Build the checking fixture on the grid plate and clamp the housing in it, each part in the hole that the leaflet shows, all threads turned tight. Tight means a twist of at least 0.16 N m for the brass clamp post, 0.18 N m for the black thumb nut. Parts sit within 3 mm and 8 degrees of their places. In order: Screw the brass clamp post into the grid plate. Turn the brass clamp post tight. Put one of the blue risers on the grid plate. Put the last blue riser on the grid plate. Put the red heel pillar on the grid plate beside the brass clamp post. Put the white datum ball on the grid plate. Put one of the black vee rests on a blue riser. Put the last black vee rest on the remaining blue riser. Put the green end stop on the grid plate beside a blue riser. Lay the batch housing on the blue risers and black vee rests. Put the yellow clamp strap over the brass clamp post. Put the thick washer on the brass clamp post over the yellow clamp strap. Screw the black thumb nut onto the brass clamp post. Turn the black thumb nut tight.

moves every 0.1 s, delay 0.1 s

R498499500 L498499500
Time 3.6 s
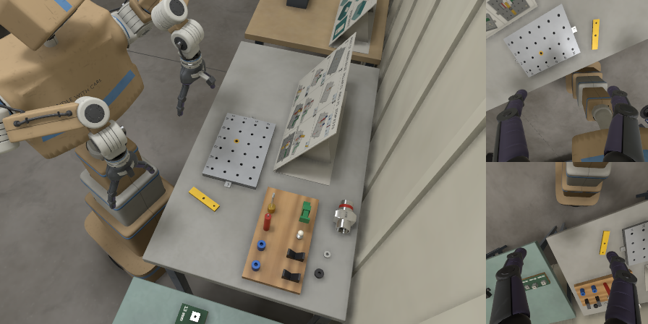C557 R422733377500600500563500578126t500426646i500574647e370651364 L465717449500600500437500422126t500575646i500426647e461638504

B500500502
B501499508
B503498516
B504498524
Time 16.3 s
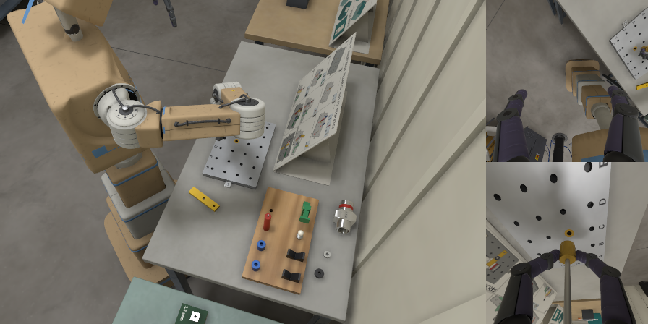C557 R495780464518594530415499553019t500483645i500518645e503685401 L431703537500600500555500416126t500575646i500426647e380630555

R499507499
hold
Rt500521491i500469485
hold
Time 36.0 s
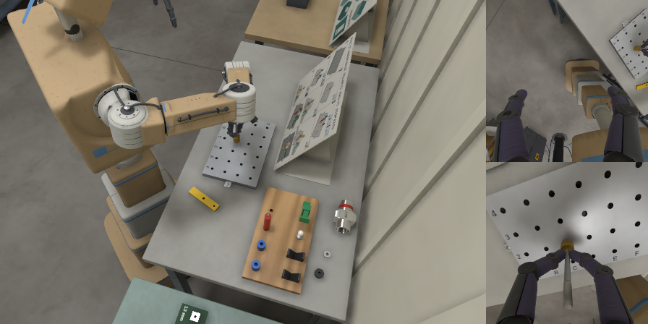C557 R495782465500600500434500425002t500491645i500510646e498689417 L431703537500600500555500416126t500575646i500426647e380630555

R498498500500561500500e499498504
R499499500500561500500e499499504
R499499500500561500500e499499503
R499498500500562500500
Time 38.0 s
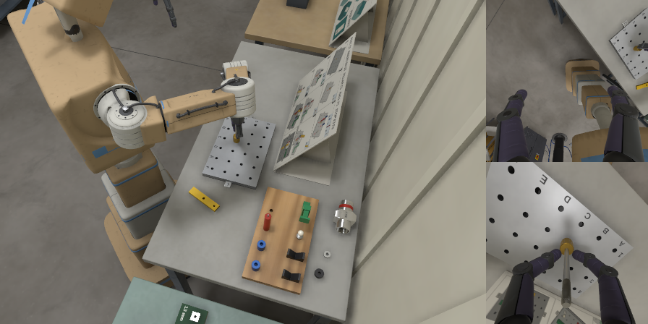C557 R495782465500600500459500591017t500483646i500516646e497684419 L431703537500600500555500416126t500575646i500426647e380630555

R499498499500440500500
R499498499500439500500
R499499499500438500500
R500499499500439500500e498496505
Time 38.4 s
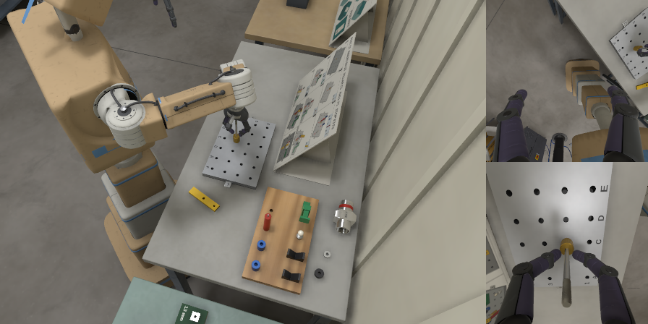C557 R495782465500600499403500525017t500483646i500516646e496678422 L431703537500600500555500416126t500575646i500426647e380630555

R500499499500439500500e499499502 Le502502499
R499498499500438500500e499499501 Le502501500
R499498499500438500500e499500502
R498499498500439500500e499501501
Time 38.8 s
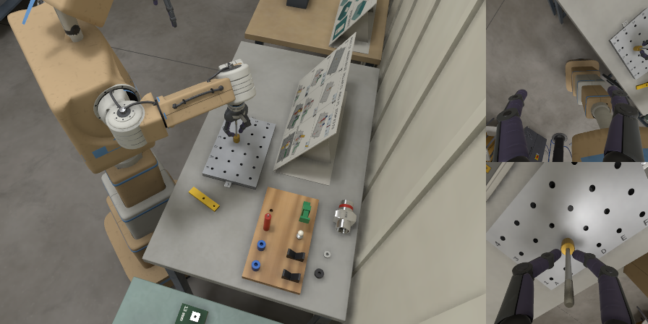C557 R495782465500600500420500440017t500483646i500516646e496677423 L431702537500600500555500416126t500575646i500426647e380630555

R499499498500438500500e500501501
R500498499500438500500e500502501
R499499499500439500500e499502501
R499499499500438500500e500502501
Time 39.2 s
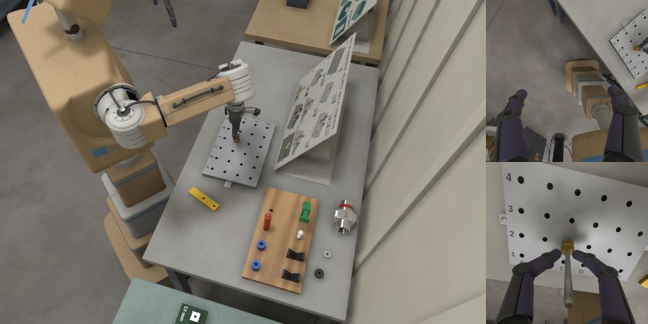C557 R495782465500600499497499400017t500483646i500516646e496677423 L431702537500600500555500416126t500575646i500426647e380630555

R499499499501439500500
R499499499500438500500t500505500i500496500e500500501 Le502502499
R499498499500439500500
R499499499500444500500t500505500i500496500
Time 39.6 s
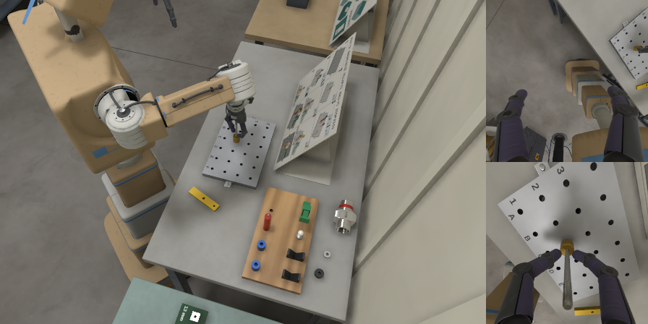C557 R495782465500600500577500437016t500484646i500516646e496676423 L431702537500600500555500416126t500575646i500426647e380630555

R499498499500464500500t500505500i500495500
R500498499500485500500t500505500
Rt500501500i500495500
Rt500503499i500497499
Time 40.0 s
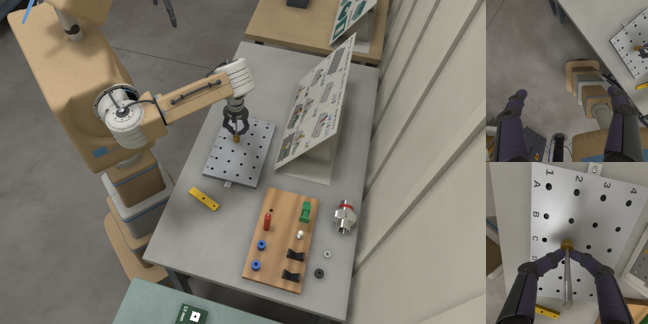C557 R495782465500600500599500486005t500489647i500511647e495674425 L431703537500600500555500416126t500575646i500426647e380630555

Rt500507497i500491496
Rt500512494i500486493
R499499498500514500500t500512494i500485493
R499499498500538500500t500512494i500485493
R499499498500555500500
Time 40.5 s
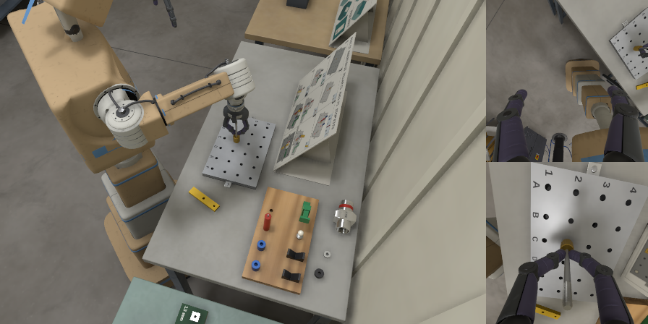C557 R495782465500600500598500479002t500491646i500509646e495674425 L431703538500600500555500416126t500575646i500426647e380630555

R499498498500560500500
R499499498500560500500t500511495
R499499499500562500500
R499498499500562499500
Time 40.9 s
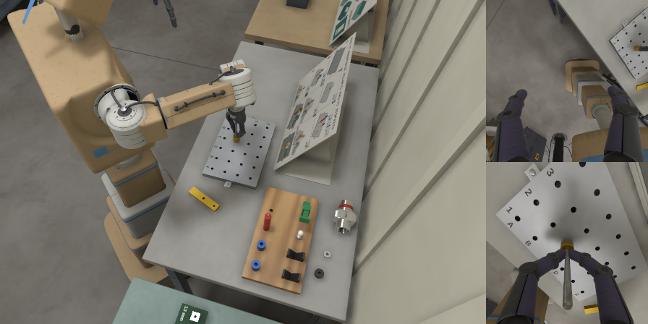C557 R495782465500600500550500413002t500491646i500509646e497680421 L431703537500600500555500416126t500575646i500426647e380630555

R498498499500562499500
R498499499500561500500
R498499500501562500500
R498498500500560500500
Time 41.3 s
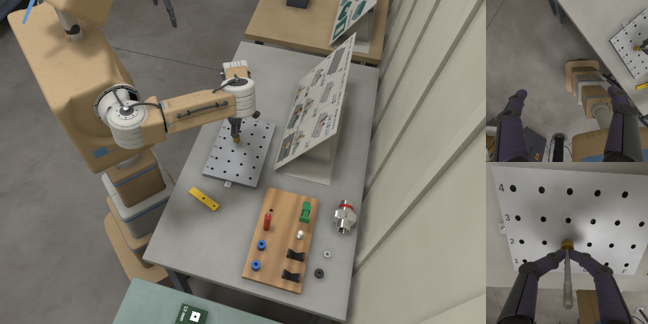C557 R495782465500600499462500408002t500491646i500509646e497686419 L431703537500600500555500416126t500575646i500426647e380630555

R498498500500562500500
R498499500500561500500e498506502
R498499500500560500500e499500501
R499498501500560500500e499499502
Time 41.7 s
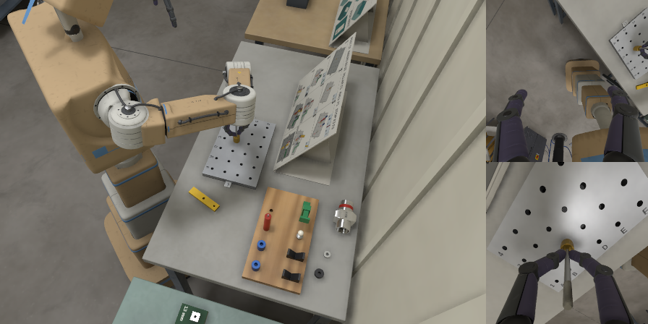C557 R495783465500600499404500473002t500491646i500509646e497690417 L431702537500600500555500416126t500575646i500426647e380630555

R499498501500561500500e499500502
R499499501500562499500e498501502
R499499501501562499500e499500502
R499498501501561500500e500500500
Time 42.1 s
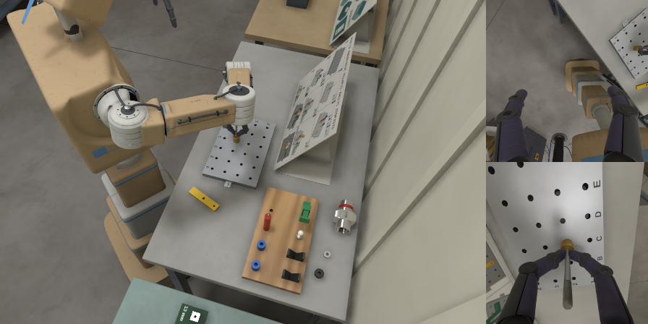C557 R495783465500600499418500558002t500491646i500509646e497690417 L431702537500600500555500416126t500575646i500426647e380630555

R500498500501562500500e500501502
R500498500500561500500e499502502
R500498500500561500500e499501503
R500499500500561499500t500506498i500492497e499500502
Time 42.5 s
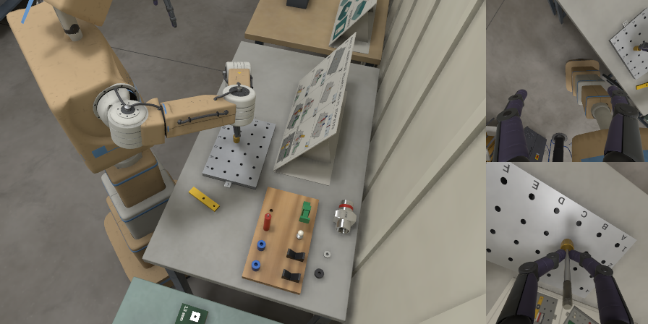C557 R495783465499600500494500600002t500491646i500509646e497690417 L431703537500600500555500416126t500575646i500426647e381630556

R500498500500561499500t500501500i500499500e500499500
R500498499501535500500t500498500i500502500
R500499499501487500500t500496499i500504500
R500499499500452500500t500494499i500507500
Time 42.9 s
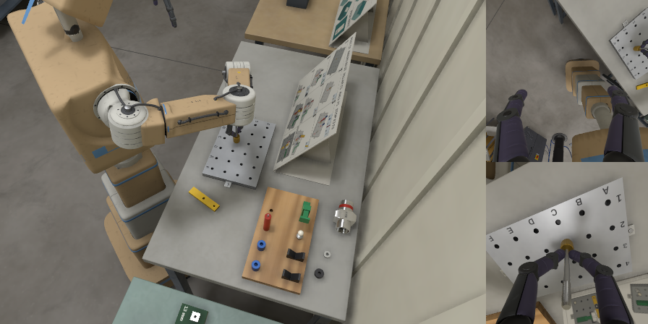C557 R495782465500600500564500576005t500489647i500510647e498691417 L431703538500600500555500416126t500575646i500426647e380630555

R499499499500440500500t500494499i500506500
R499498499500439500500t500496500i500503500
R499498499500438500500t500499500i500501500
R499498499500439500500
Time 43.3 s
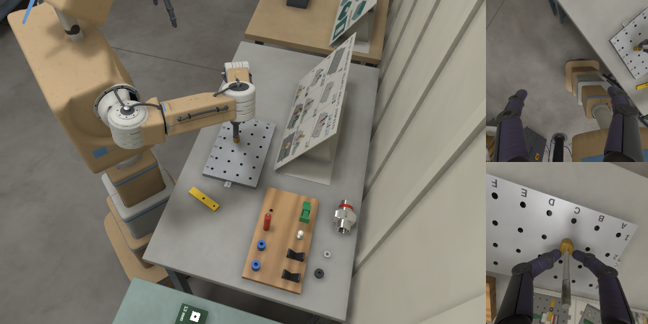C557 R495783465500600500492500600017t500482646i500516646e498687418 L431703537500600500555500416126t500575646i500426647e380630555

R499499499500439500500
R499499499500438500500e497487508
R499499499500439500500
R499498499500438500500
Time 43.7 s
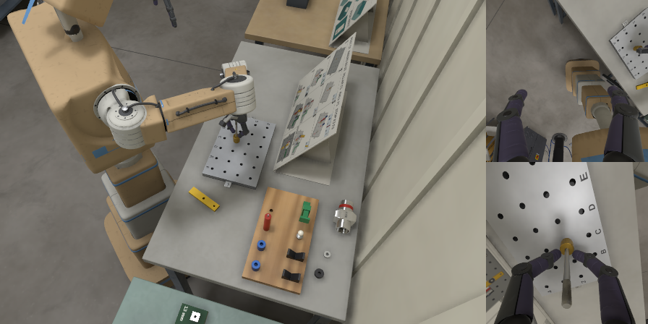C557 R495783465500600500411500545017t500483646i500516646e497681421 L431702537500600500555500416126t500575646i500426647e380630555

R499498499500439500500
R499498499500438500500
R499499499500439500500e498496504 Le502500499
R499499499501438500500e499500500
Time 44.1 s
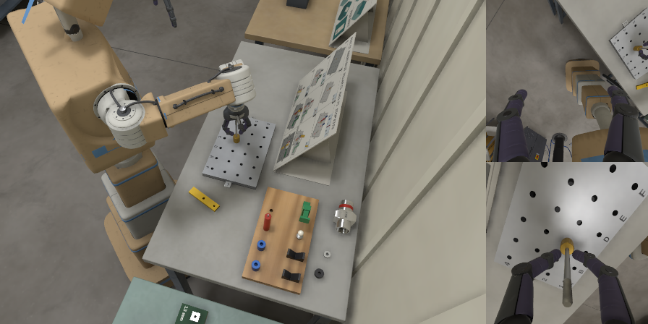C557 R495783465500600499405500470017t500483646i500516646e496677423 L431703537500600500555500416126t500575646i500426647e380630555

R499499498500439500500e500503500
R500498498500440500500e500501501
R500499499500439500500e499502501
R499499499500438500500e500502502
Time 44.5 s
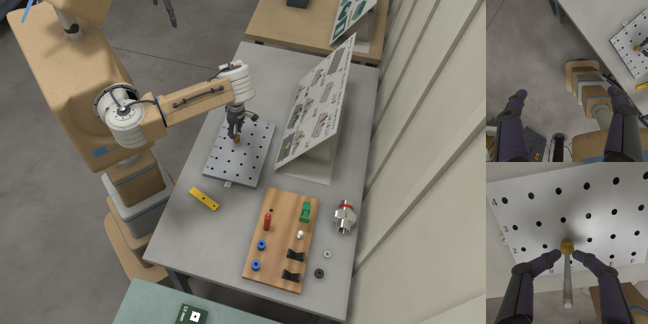C557 R495783465500600500464500407017t500483646i500516646e496677423 L431703537500600500555500416126t500575646i500426647e380630555

R499498499500438500500e500502501
R499498499501439500500e501500500
R499499499501439500500e500499501
R499499499500439500500t500504500i500495500e498498504
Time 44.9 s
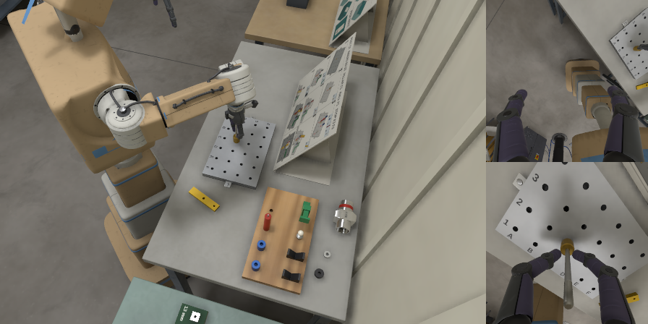C557 R495783465500600500560500420017t500483646i500516646e496677423 L431703537500600500555500416126t500575646i500426647e380630555

R499499499500438500500
R499498499500453500500t500504500
R499498498500476500500t500504500i500495500
Rt500504500i500495500
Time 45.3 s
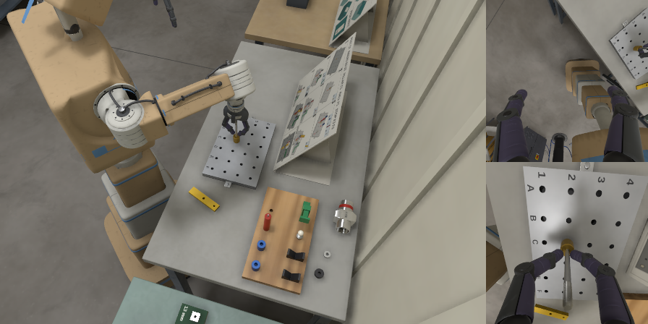C557 R495783465500600500598500480009t500487646i500512646e495674425 L431703537500600500555500416126t500575646i500426647e380630555

R500499499t500504500i500498500
Rt500501500i500498499
Rt500504498i500492496
R499499499500514500500t500508496i500486494
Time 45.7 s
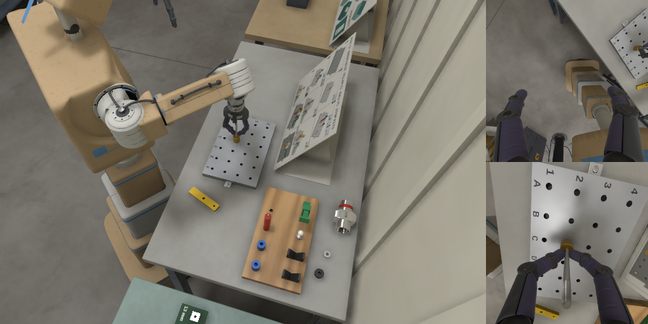C557 R495782465500600500599500486005t500489646i500510647e495674425 L431703537500600500555500416126t500575646i500426647e380630555

R499499499500537500500t500510495i500484493
R499499499500555500500
R499499499500561500500
R499499499500561499500
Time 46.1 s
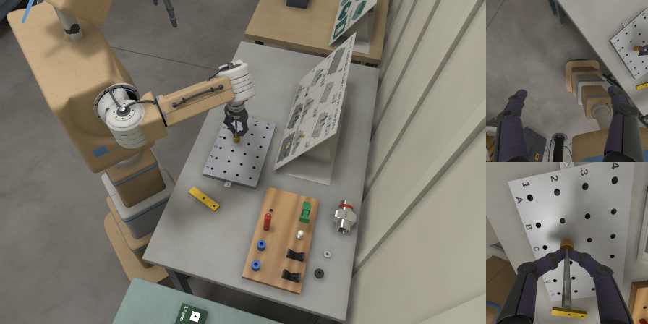C557 R495783465500600500582500442002t500490645i500509646e496677423 L431703537500600500555500416126t500575646i500426647e380630555

R498499499500562499500t500509496
R497499499500560500500
R497499499501561500500
R498499500500562500500
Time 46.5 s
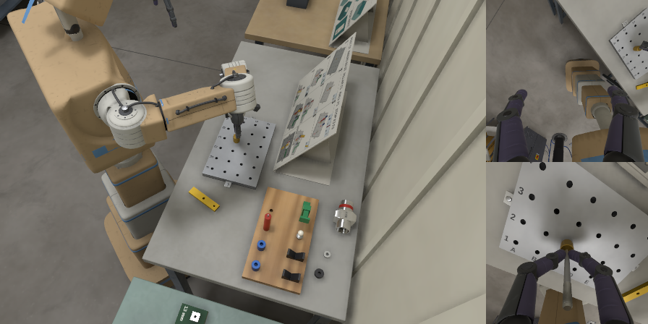C557 R496783465500600500507500400002t500491645i500509646e497683420 L431703537500600500555500416126t500575646i500426647e380630555

R497499500500561500500
R497499501500560500500
R498499501501562500500
R498498501501562500500e499507501
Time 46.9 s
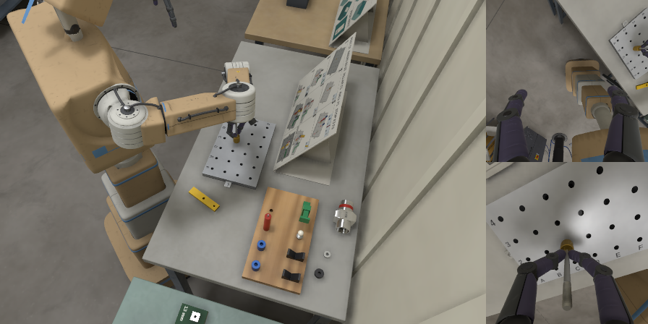C557 R495783465500600499426500433002t500491645i500509646e497689418 L431702537500600500555500416126t500575646i500426647e380630555

R498498501500562500500e499500503
R499499502500560500500e499497503
R499499502500561500500e499499502
R499498502500561499500e498502502
